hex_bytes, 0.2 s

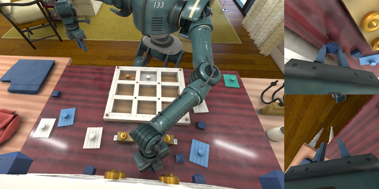R -364 482 644, -1 100 0, 75 1 -66, 37. L 37 553 33, 15 95 -26, 87 0 50, 32. Base. Camera 599, -2 84 54, 100 2 0

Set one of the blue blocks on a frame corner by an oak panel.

800800800800800800A8C8F783761C85B81592EFF6800800800
